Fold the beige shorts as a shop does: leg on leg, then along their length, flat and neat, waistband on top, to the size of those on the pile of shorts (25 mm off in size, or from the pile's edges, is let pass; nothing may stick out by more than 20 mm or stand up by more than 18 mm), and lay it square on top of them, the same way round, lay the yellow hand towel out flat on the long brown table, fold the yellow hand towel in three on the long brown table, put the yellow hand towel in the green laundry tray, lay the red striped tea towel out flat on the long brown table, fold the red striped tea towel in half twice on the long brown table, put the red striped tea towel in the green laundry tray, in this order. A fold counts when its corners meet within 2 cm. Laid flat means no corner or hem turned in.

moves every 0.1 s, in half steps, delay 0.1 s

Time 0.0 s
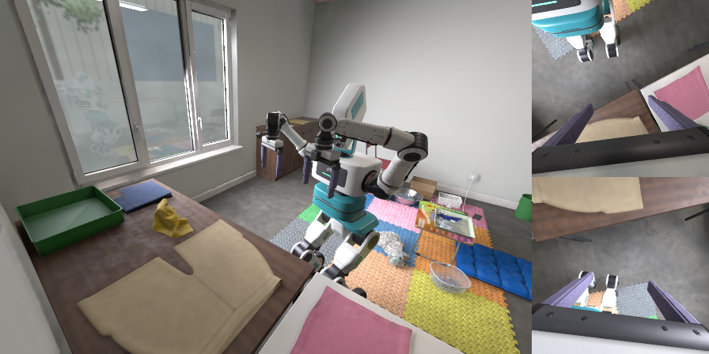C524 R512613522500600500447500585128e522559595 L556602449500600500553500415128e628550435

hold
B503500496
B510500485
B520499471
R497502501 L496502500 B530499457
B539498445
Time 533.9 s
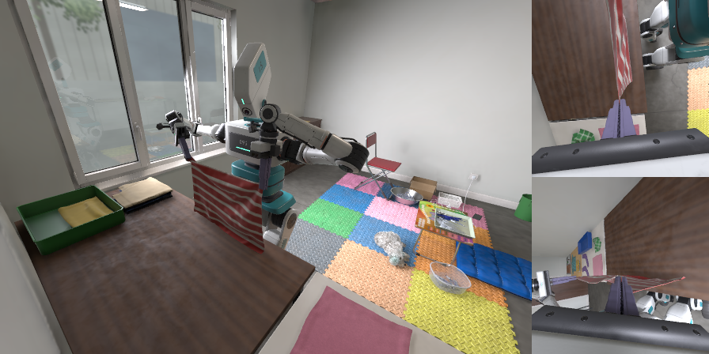C524 R411595504544561434466579551002e388583617 L502595434494600492561510579002e572557421

R482522476500502500500 L482522476
R481522478 L482522476501500498500
R481522478499504502500 L482522476503500499500
R481522478 L483524476503500499500
R483524478500502500500 L483524478501502498500
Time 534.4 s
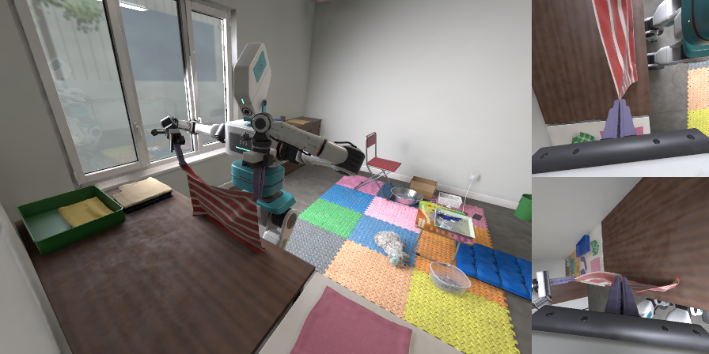C524 R406601497542561433467579552002e386579614 L496601427496600495561507579002e569559419

R483524478 L483522478501502498500e489500496
R481524478500502500500 L483524478503500499500
R483524478 L483524476
R483524478500502500500 L483524478503500499500
R483524478 L483524478
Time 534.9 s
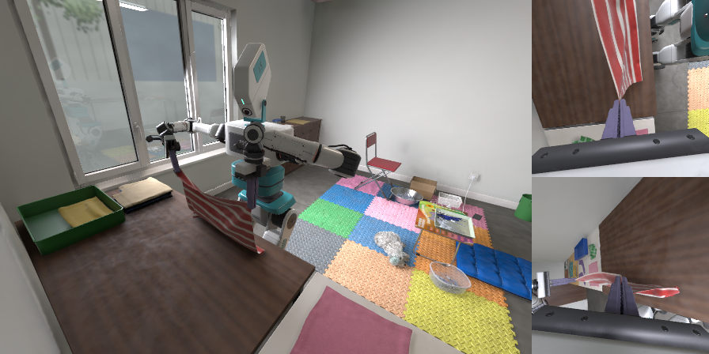C524 R401608491542562433468579552002e382576610 L492608421497600497561504579002e566561417

R483524478500502500500 L483524478501500498500
R483524478 L483524476501500498500
R483524478499504502500 L483524476503500499500
R481524478 L483524476503500499500
R485522479500502500500 L484522481
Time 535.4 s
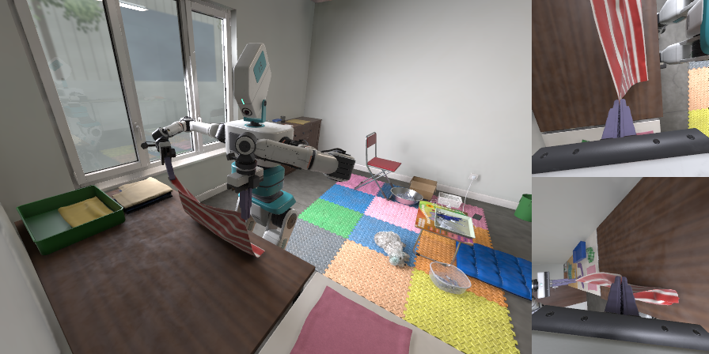C524 R396614485540561432469579553002e379573605 L487615415499600499561501579002e561563415

R490514487 L490514487501500498500
hold
hold
hold
hold
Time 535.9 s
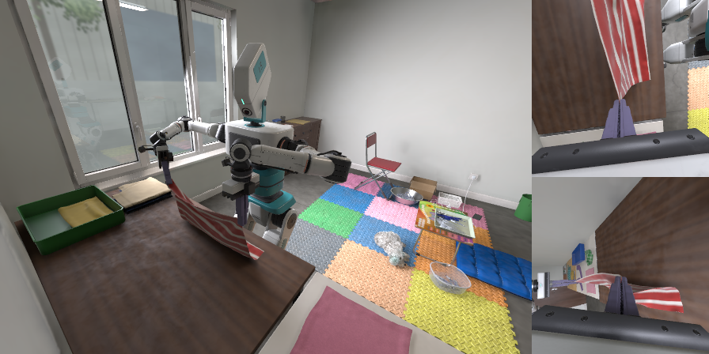C524 R394617482540561432469579553002e378572602 L485618412501600500561500579002e558564415

hold
L499498502
hold
L498498499
hold
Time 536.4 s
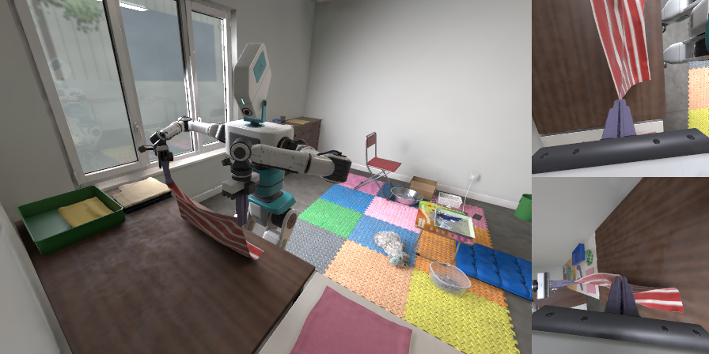C524 R394617482540561432469579553002e378572602 L485618412500600500561500579002e558564415

L500500500
hold
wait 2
R507488509 L507488509499500502500
R514474518500498500500 L514474518
R517468522 L517468522497500503500
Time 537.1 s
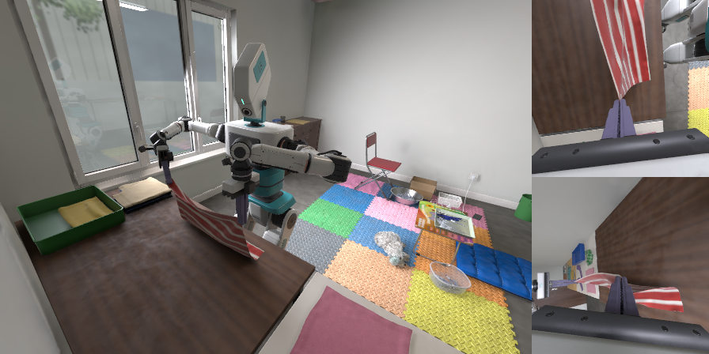C524 R394616483540561432469579553002e378572603 L485617413500600500561500579002e559564415

R515470521 L517470522
R516470519500498500500 L515470521497500501500
R516470519 L515470521497500501500
R515470521501498498500 L517470522497500501500
R517472522 L515470521497500501500
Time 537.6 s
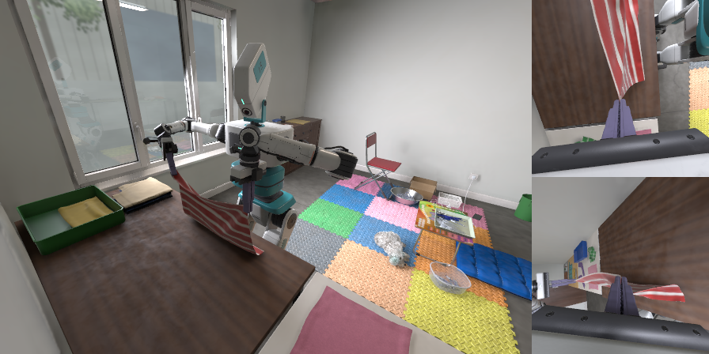C524 R399608488540561432468579552002e381574608 L490608419498600496561504579002e564561417

R517470522500498500500 L515470521497500501500e516484508
R515470521500498500500 L516470519499500502500
R515470521 L515470521499500502500
R516470519500496500500 L515472521497500503500
R517470522 L517470522494500504500
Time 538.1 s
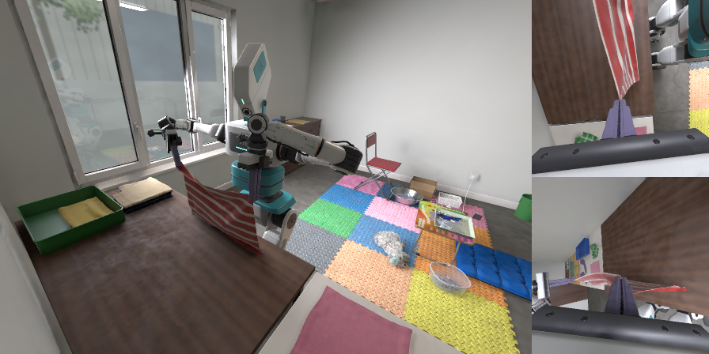C524 R403600494541561433468579552002e384577612 L494600425495600494561507579002e567558419

R519470522501496498500 L519470522494500504500
R517470522 L517468522494500504500
R517468522500496500500 L515470521494502504500
R517468522500496500500 L517470522494502504500
R517470522500496500500 L517468524493500506500
